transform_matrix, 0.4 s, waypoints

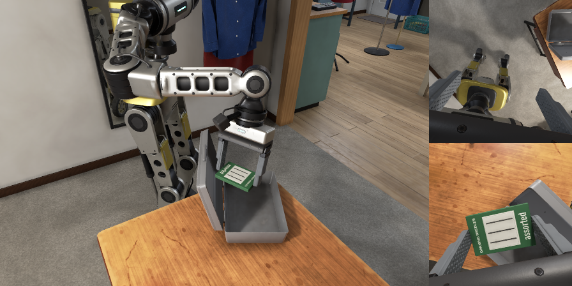R 436 -533 1007, -8 -24 -97, -94 33 0, 87. L 277 -41 1334, 0 0 -100, 0 -100 0, 110. Camera 531 -1071 1465, -22 79 -57, 96 27 0
right matrix: -0.318 -0.944 -0.082 0.436 -0.914 0.329 -0.238 -0.533 0.252 0.000 -0.968 1.007; gripper: 0.087
left matrix: 1.000 0.000 0.000 0.277 0.000 -1.000 0.000 -0.041 0.000 0.000 -1.000 1.334; gripper: 0.110

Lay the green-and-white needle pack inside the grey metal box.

right matrix: -0.672 -0.719 -0.179 0.456 -0.695 0.695 -0.181 -0.458 0.254 0.002 -0.967 0.940; gripper: 0.082
left matrix: 1.000 0.000 -0.001 0.276 0.000 -1.000 0.000 -0.041 -0.001 0.000 -1.000 1.334
